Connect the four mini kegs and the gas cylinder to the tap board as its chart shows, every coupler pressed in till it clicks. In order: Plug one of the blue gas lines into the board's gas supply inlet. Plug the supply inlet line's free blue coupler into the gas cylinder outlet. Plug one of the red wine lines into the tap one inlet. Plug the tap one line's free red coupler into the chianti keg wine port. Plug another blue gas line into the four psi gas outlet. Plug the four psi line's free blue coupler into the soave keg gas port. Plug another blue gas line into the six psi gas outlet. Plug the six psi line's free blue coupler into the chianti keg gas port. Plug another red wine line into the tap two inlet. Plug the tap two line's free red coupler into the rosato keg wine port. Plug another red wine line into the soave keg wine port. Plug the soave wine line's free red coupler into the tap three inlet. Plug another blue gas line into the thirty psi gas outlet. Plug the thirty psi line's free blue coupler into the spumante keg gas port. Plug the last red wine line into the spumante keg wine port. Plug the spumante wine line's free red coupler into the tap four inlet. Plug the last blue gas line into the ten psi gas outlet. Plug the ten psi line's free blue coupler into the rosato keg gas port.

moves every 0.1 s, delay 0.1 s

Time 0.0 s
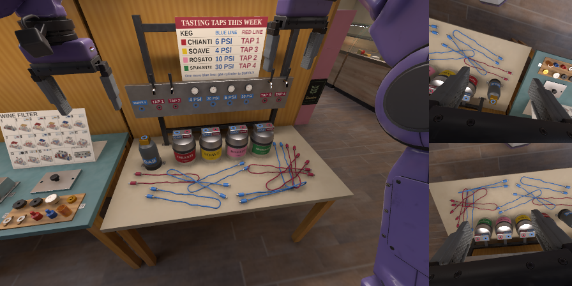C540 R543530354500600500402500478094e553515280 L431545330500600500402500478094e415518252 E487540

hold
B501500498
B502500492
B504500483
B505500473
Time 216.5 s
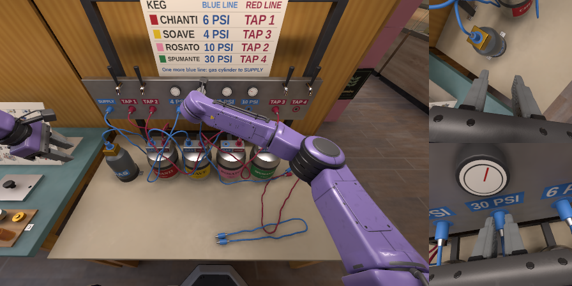C548 R486605388501563577600500499016e558578304 L381604330515594531536524410038e364573233 E501548

hold
hold
R501500502500500500522
hold
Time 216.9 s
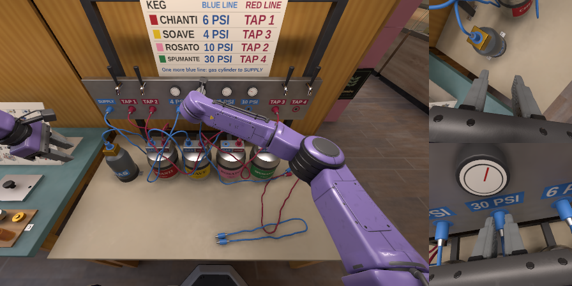C548 R486605389501563577600500499022e558578304 L381604330515594531536524410038e364573233 E501548

hold
hold
R500499498
R502495494
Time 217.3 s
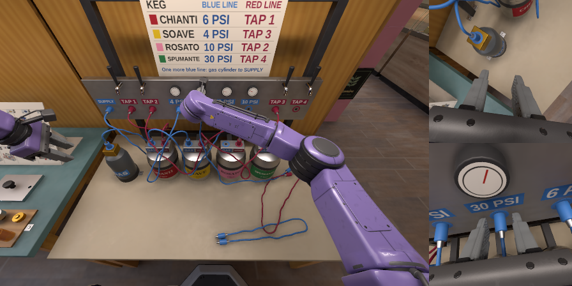C548 R486606389501563577600500499038e558578304 L381604330515594531536524410038e364573233 E501548

R505489488
R515481482500502499500
R528475478501504499500
R545471477502510498500
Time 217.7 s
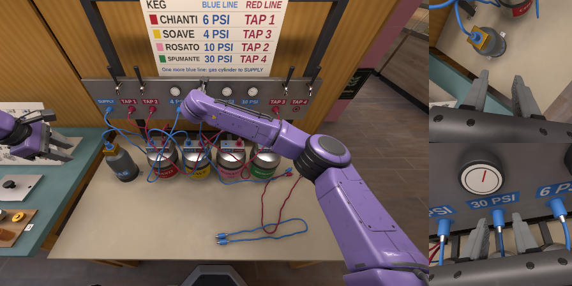C548 R488602385501563577600500498038e561576304 L381604330515594531536524410038e364573232 E501548

R560471479502515497500
R569473482503519495500
R573476484503521494500e536474489
R574479484503522494500
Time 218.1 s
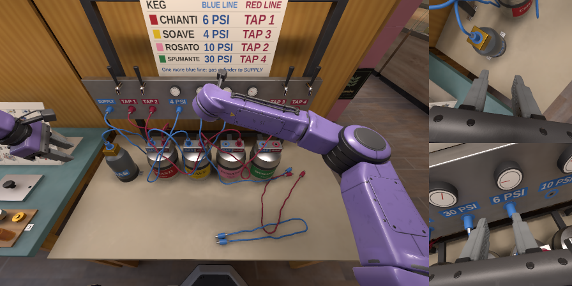C548 R506592378515560578599497483038e575567302 L381604330515594531536524410038e364573233 E501548

R575481485503523494500
R576484485504524494500
R576487485504524494500
R576491484504524494500
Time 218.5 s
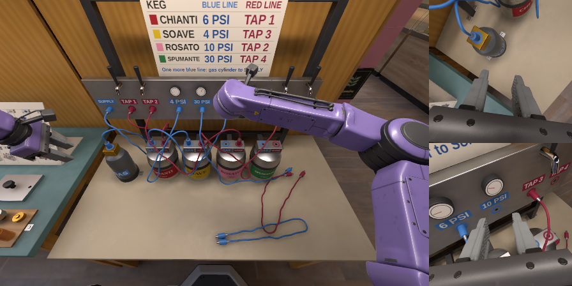C548 R536585371543554573588492454038e590556295 L381604330515594531536524410038e364573233 E501548

R576494484503524495500
R576499483503524496500
R575503483503524497500
R574511483501524498500e525501482
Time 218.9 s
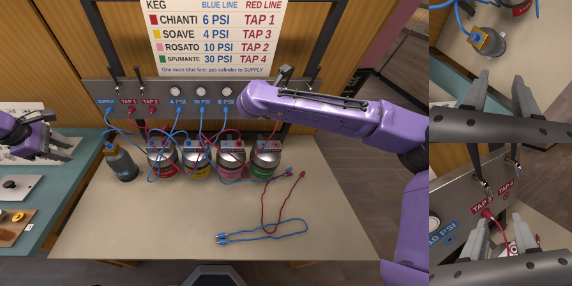C548 R563583366565548559571490431038e600552288 L381604330515594531536524410038e364573233 E501548

R572518484500523501500
R568529485499522505500
R563539486498521509500
R553549488495519514500
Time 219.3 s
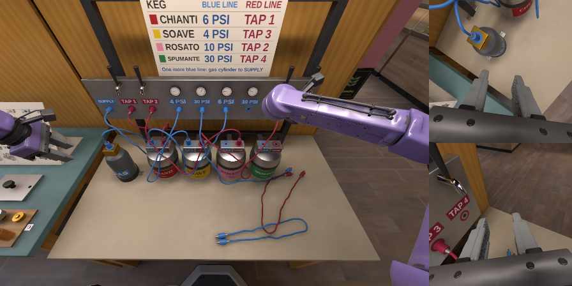C548 R589590360577550540550491414038e610556282 L381604330515594531536524410038e364573233 E501548

R543556490494516518500
R531561492493513522500
R521564494493511525500
R510564496493509529500
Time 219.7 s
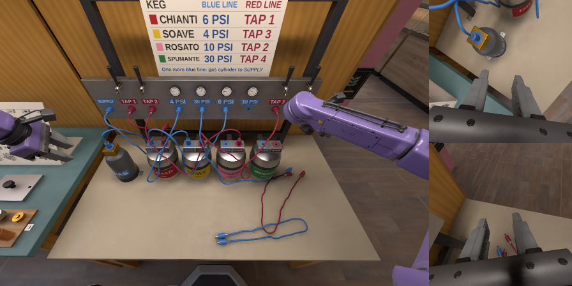C548 R603611356569569520534494406038e616568278 L381604330515594531536524410038e364573232 E501548

R502564497493508531500
R494563498493507532500
R489561500494506532500
R483560502495505533500
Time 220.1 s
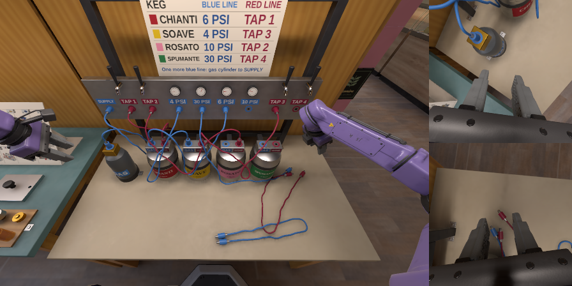C548 R604634355540592506525496403038e618580276 L381604330515594531536524410038e364573233 E501548

R480558503495504532500
R479553504496503529500e493530500
R481546504498503525500e492527502
R485537504499502518500e492523501
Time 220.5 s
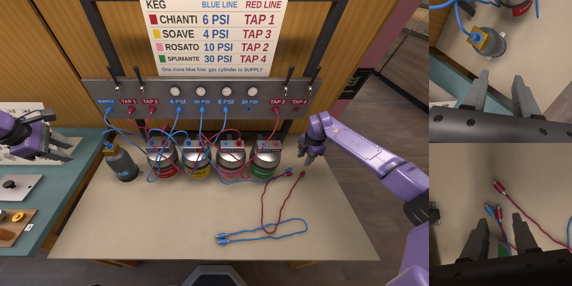C548 R597655356503600499521498402038e615590276 L381604330515594531536524410038e364573232 E501548

R489528503500501512500
R493516502
hold
hold
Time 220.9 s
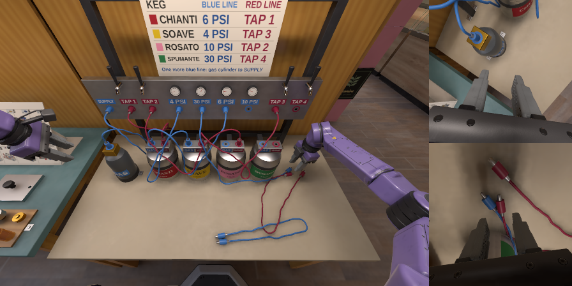C548 R594664357489599498519500402038e614594277 L381604330515594531536524410038e364573232 E501548

R499500500500500500500
hold
hold
hold
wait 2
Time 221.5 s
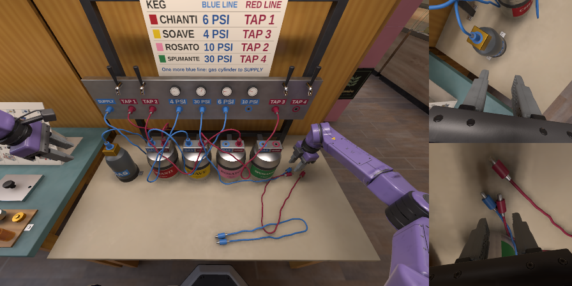C548 R594664357489599498519500402038e613594277 L381604330515594531536524410038e364573233 E501548

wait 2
R503505499500500498477
R507511499501500496500
R511517500502501491500
R513520500503501487500
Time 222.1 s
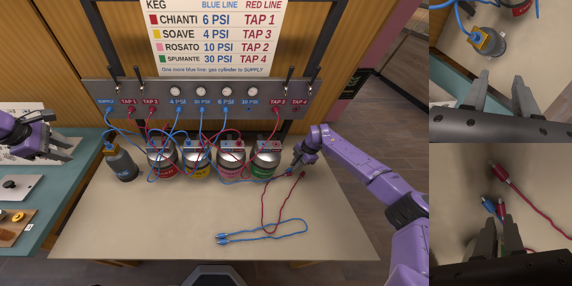C548 R595667357492600499519500402015e613595277 L381604330515594531536524410038e364573233 E501548

R512521500503501484500
R511521500503501484500
R509521501502501487500
R508521500502501491500
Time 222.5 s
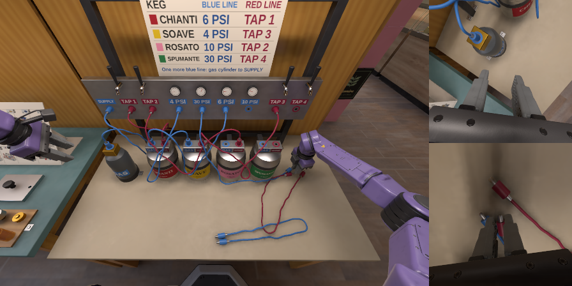C548 R600675357512599502517500402015e612597278 L381604330515594531536524410038e364573233 E501548

R505519500501501495500
R503515499
R501510500500500499500
R500507500
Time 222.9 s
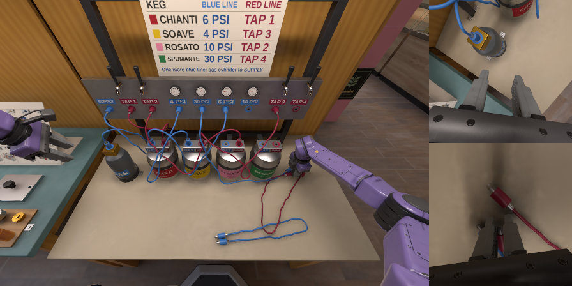C548 R601681357517599503516500401015e610599278 L381604330515594531536524410038e364573233 E501548

R500504500
hold
hold
R500500500500500500485
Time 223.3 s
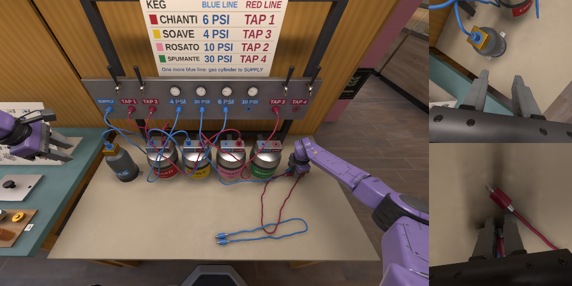C548 R601682357517598503517500401015e610600278 L381604330515594531536524410038e364573232 E501548

hold
hold
hold
hold
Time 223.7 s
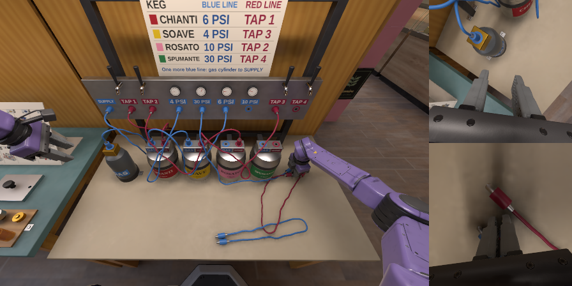C548 R601682357517598503517500401009e610600279 L381604330515594531536524410038e364573233 E501548

hold
R500489503500498500500
R499479508500495500500
R498472518500488500500
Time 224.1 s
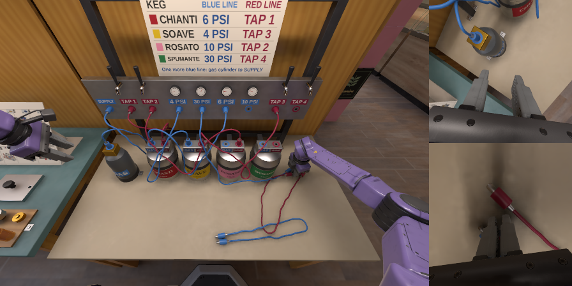C548 R601679358517598504519500402009e610598279 L381604330515594531536524410038e364573232 E501548

R496476527500483500500
R496486535500478500500
R496497537500478500500
R497509534501479500500
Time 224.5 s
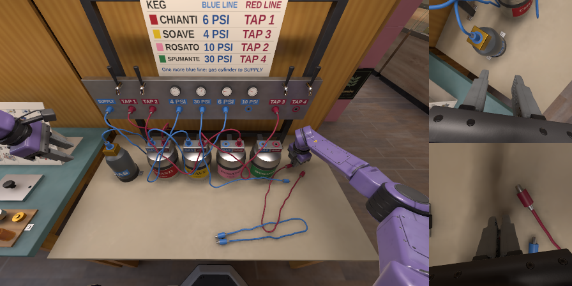C548 R600673369516599507542500409009e604596286 L381604330515594531536524410038e364573233 E501548

R497517527501483500500
R498520518501489500500
R499519510501493500500
R500515505
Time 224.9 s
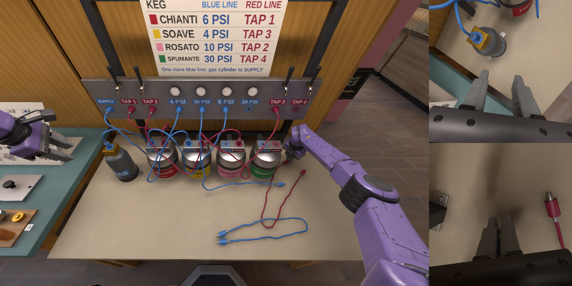C548 R599679377514599510557500418009e592599292 L381604330515594531536524410038e364573232 E501548

R500511502500498500512
hold
hold
hold
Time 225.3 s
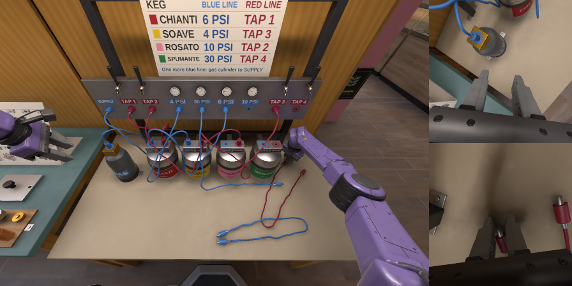C548 R599682378514599510558500419021e589600293 L381604330515594531536524410038e364573232 E501548

R500499500
R500494500
R500488500500500500517
R500482500
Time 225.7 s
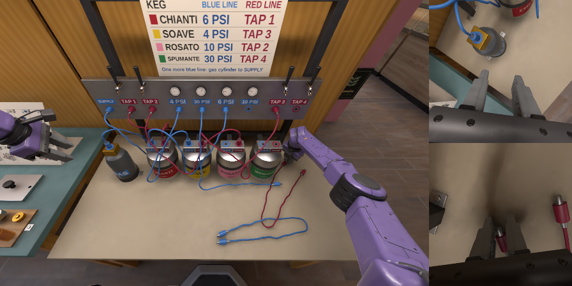C548 R599681378514599510558500419022e590600293 L381604330515594531536524410038e364573232 E501548

R500478498
R495478489500501500500
R491479477e537493478
R487481468500501500500
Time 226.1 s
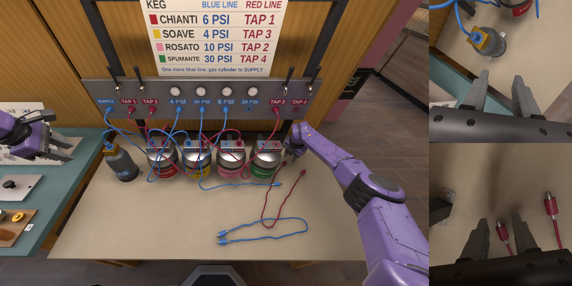C548 R598673374514598510558500418038e600596288 L381604330515594531536524410038e364573232 E501548

R486481465500501500500
R485481466
R486482468499501500500
R490488478
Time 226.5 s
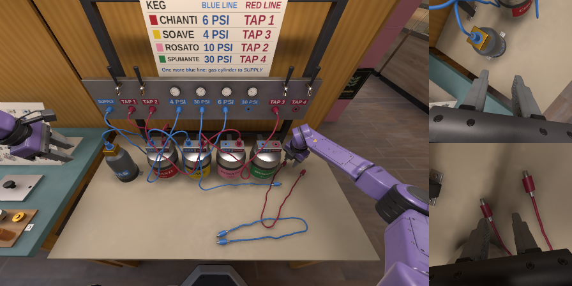C548 R592666362515598511557501418038e612593279 L381604330515594531536524410038e364573233 E501548

hold
hold
hold
hold
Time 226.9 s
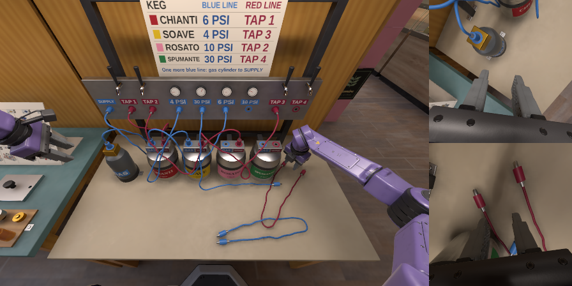C548 R591664360515598510557500418038e613592278 L381604330515594531536524410038e364573232 E501548

R501497494501500500500
R504495487502500498500
R507496474504499496500
R507499463506497493500
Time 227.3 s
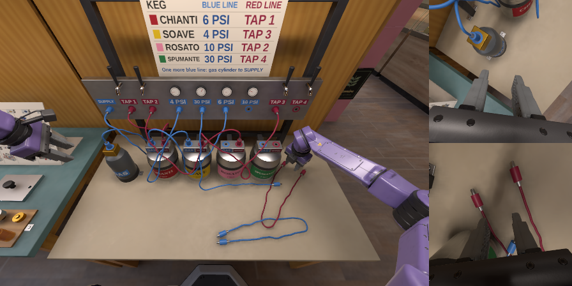C548 R592663356517598512557501418038e617591274 L381604330515594531536524410038e364573232 E501548

R497502452508494491500
R483503447509492490500
R465502453509489489500e510501481
R452500466508488489500e498508500
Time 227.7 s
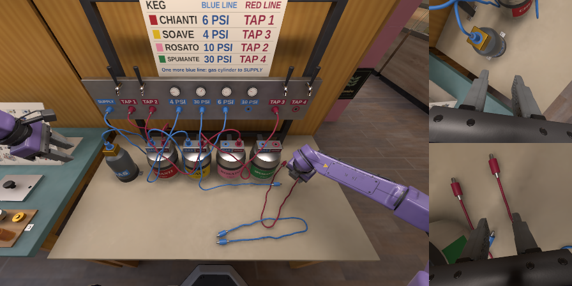C548 R589664340525594523563503422038e623589264 L381604330515594531536524410038e364573233 E501548

R447499484508489489500
R451499498507491490500
R463501505506493492500
R474504507505495495500
